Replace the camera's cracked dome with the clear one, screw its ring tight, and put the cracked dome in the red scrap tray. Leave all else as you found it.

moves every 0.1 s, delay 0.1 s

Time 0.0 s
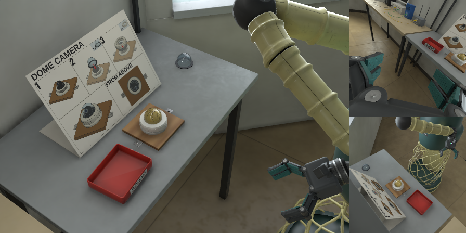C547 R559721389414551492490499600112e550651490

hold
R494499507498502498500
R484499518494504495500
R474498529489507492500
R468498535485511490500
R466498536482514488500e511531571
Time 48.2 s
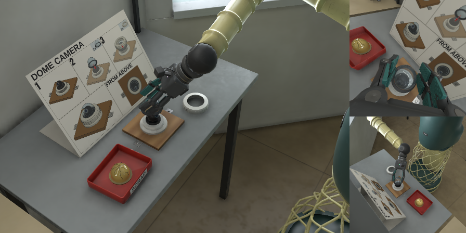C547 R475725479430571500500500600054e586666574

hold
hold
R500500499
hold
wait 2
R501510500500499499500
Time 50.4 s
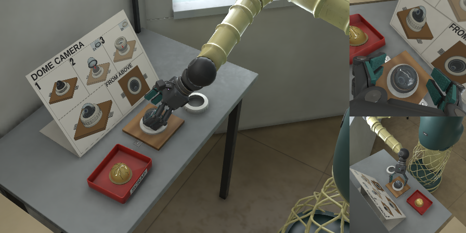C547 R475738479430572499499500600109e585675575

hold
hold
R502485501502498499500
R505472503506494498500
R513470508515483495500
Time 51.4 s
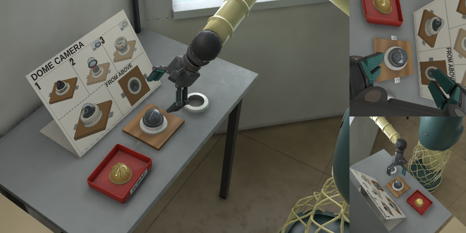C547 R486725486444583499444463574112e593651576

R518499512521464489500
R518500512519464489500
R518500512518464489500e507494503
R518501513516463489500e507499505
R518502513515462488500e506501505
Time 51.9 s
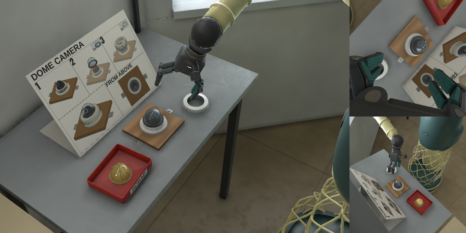C547 R496724493462592499408462505112e599642577

R518503512514460489500
R519504512512459489500
R519505513510459488500
R519509513508459488500
R519513513507457489500
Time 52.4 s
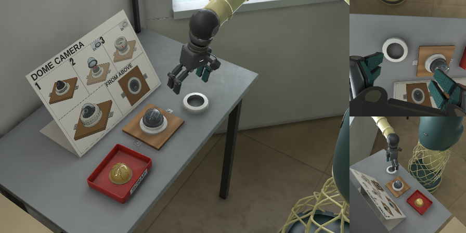C547 R507726500482598499428486432112e603644580

R516520511505457489500e497520506
R512526507503461489500e491524503
R505526503502474492500
R502522501501487496500
R501512499
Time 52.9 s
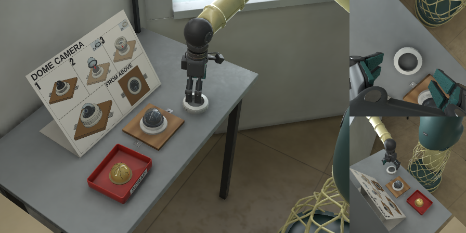C547 R513738504500600500484500401112e601653583

hold
hold
R499499500500500500500
hold
hold
hold
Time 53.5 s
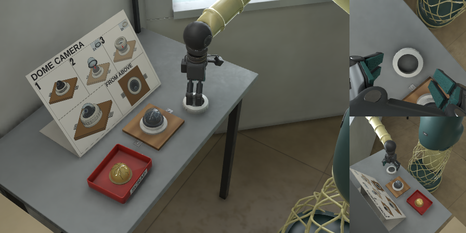C547 R513740504500600500485500401112e600655583

R501510499
R501519500
R501522500
R501519500
R501514499
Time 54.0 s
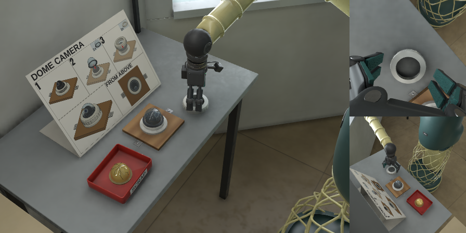C547 R513747504500600500485500401112e599658583

R500510500
R500506500
hold
hold
hold
R500500500501501500471
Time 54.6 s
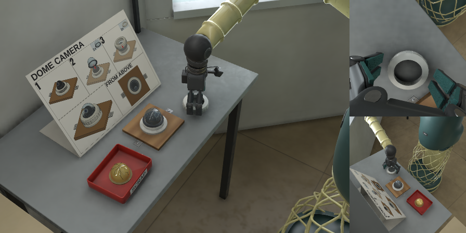C547 R514751504500600500485500401112e598660583

hold
R500499499500500500500
hold
R500500500
hold
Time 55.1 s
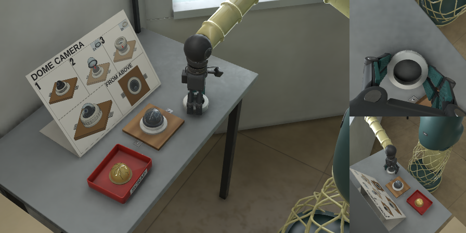C547 R514751504500600500484500401087e598660583

hold
hold
R500484500500499500500
R499468499500496500500
R497456497500491500500
R492455493500486500500
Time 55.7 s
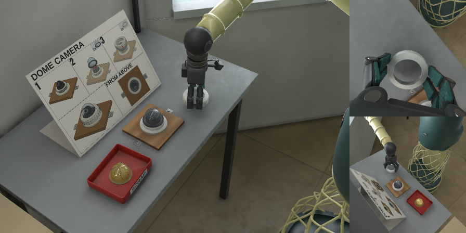C547 R513742504500600500489500401087e599657583

R480461486500483500500e487489486
R470470479500480499500
R462482473501479500500
R459492470501478501500
R459498470500479500500
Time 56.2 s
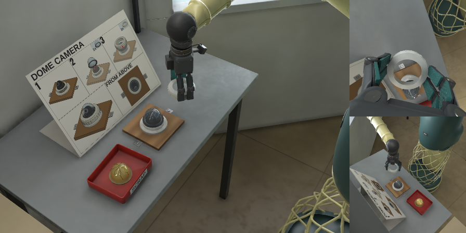C547 R499725494500600500525500403087e590651573

R459500471500481500500
R463502474500485501500
R470505477500489502500
R480509485500494502500
R488512492500497501500
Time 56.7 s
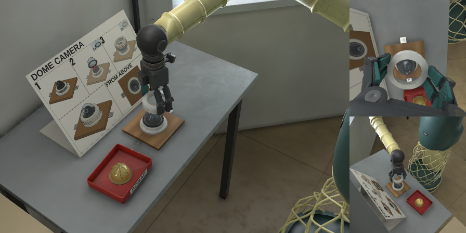C547 R480726480501600500552500414087e573656556

R494509497
hold
hold
hold
R500508500
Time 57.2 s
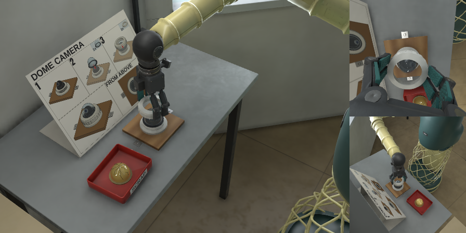C547 R477729479500600500553500415087e570658553

R500517500
R501521500
R500520499
R500519499
R500519500
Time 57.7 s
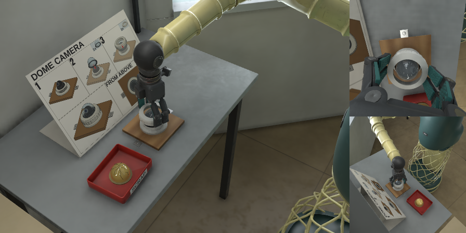C547 R477738479500600500553500415087e569662554

R500515500
R501510500499500500500
R501504499
R501503499
hold
hold
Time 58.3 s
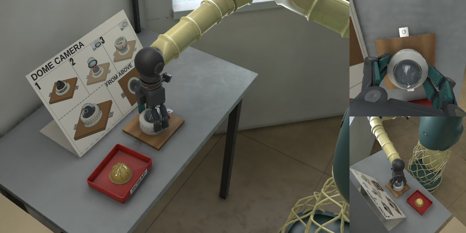C547 R477744479500600500553500415087e569665554

R501503499500515500500
R501503499500531500500
R501503499500542499500
R501503499500548499500
R501503499499551500500
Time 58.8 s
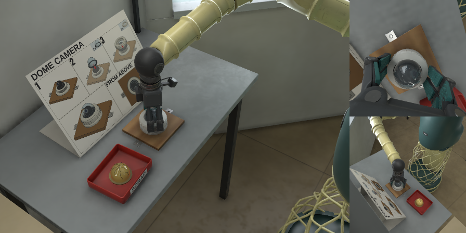C547 R477744479500600500507500400087e569663553

R501503500499552500500
R501503500499552500500
R501503500499552500500
R501503500499553500500
R501503500500553500500
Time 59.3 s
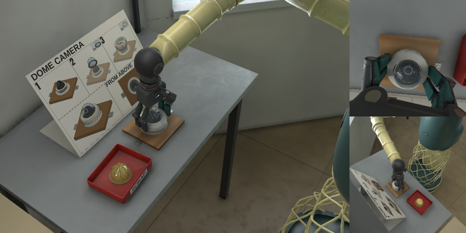C547 R477744479500600500421500439087e569657551

R501503500500552500500
R501503500500553500500
R501503500500553500500
R502503500500553500500
R502503500500553500500
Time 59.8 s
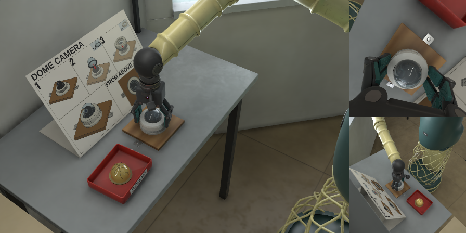C547 R477744479500600500406500533087e569651547

R502503500500553500500e501481489
R502503500500552500500
R502503500501552500500
R502503500501553499500
R502503499500554499500
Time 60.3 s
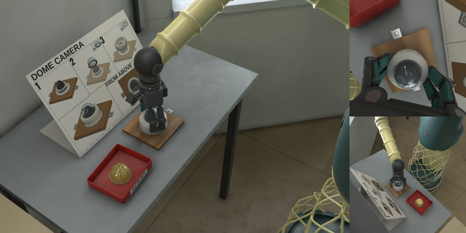C547 R477744479500600499476500597087e569641542

R502503499500555500500
R502503499501556500500e500479479
R502503499500555499500
R502503499500555499500
R502503499501555499500e499479473
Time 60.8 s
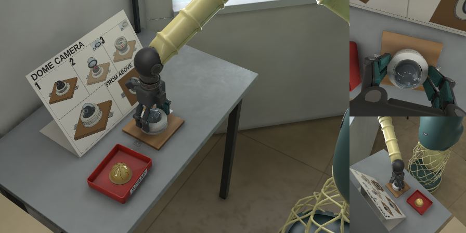C547 R477744479500600499572501570087e569631533

R502503499501556500500
R502503498501555499500
R502503499500555499500e499482467
R502503499500555499500
R502503499501556499500
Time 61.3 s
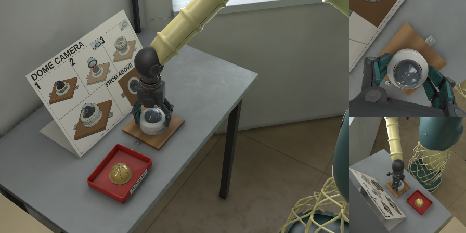C547 R477744479499600499596501473087e570620519

R501503499501554499500
R501503499500547499500e498495482
R501503499500536499500
R501503499500520499500
R501503499500507499500
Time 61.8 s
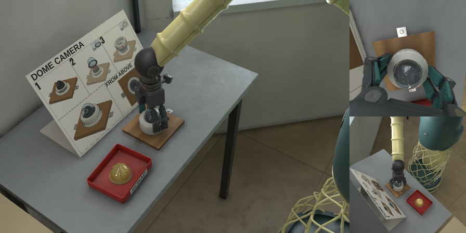C547 R477744479499600500545500411087e570614505

hold
hold
R501501499500500499515
R500500499500499499500
R500499500500498500500
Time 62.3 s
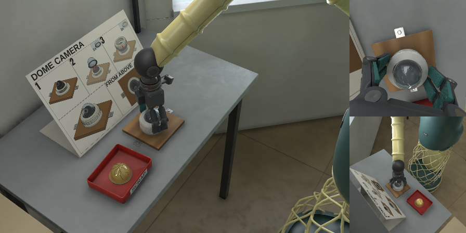C547 R477744479500600500543500410098e570614504

R500499500500496500500e500503510
R500500500500485500500e499508521
R500500500500472500500
R500500500500459500500
R500500499499450500500
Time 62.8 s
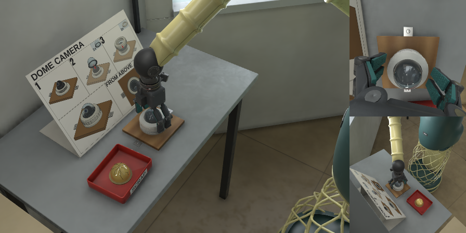C547 R477744479500600500569500428102e570617511

R500500500499446500500
R500500501500445500500
R500500500500445500500
R500500499500446500500e499520523
R500500500500446500500
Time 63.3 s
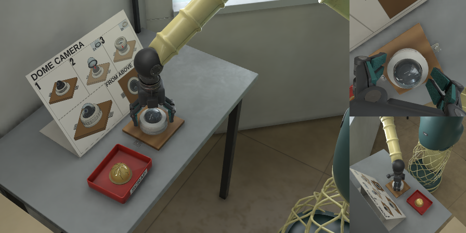C547 R477744479500600500597500522102e569627528

R501500500500446500500
R500500500500450500500e500512512
R500500500500453500500
R500500499500452500500
R500501500500449500500e499517514
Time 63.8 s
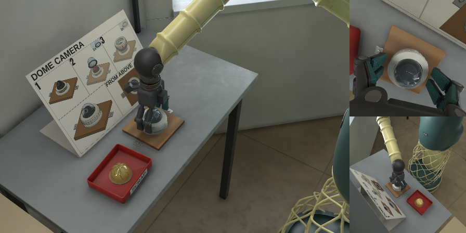C547 R477744479500600500536500593102e569636537

R500500501500448500500
R500499499500447500500
R501500499500448499500
R500501501500449500500
R500501500500448500500
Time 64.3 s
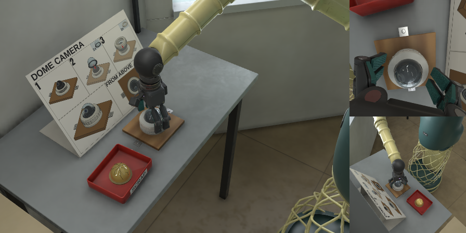C547 R477744479500600500441500581102e569646545

R500500499500448500500
R500499500500449500500
R501500500500449500500
R500500500500448500500
R500500499500448500500
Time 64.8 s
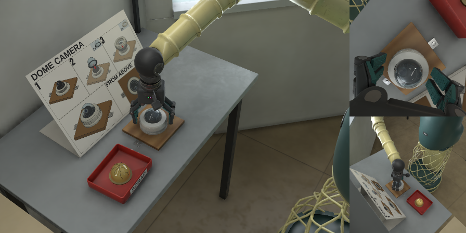C547 R477744479500600500400500495102e569654550

R500501500500448499500
R500500500500448500500
R500500500500448500500
R500499500500448500500
R501500500500448500500
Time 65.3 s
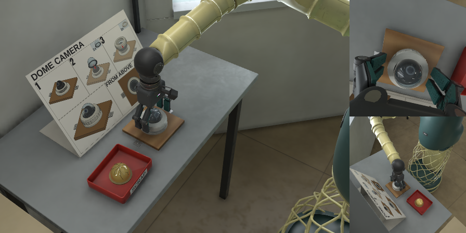C547 R477744479500600500450500413102e569662553

R500500499500449500500
R500500499501450500500e499527506
R500500499500454500500e499533507
R500502501500461500500
R500500501500475500500
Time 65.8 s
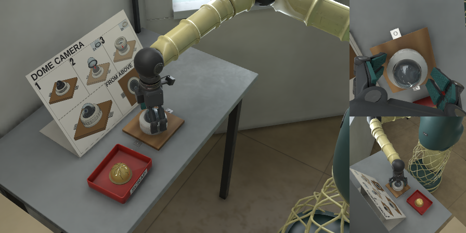C547 R477744479500600499539499408102e569673556

R501499499500490500500
hold
hold
R500500500500500500480
hold
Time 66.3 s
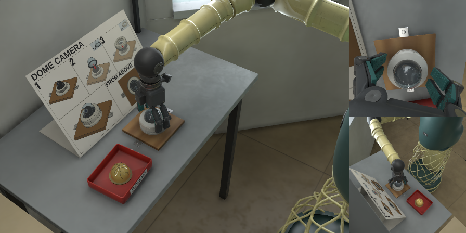C547 R477744479500600500553499415102e569674556

hold
hold
R500500499500501500500
R500500499500511500500
R500500500500526500500
R500501500500538500500
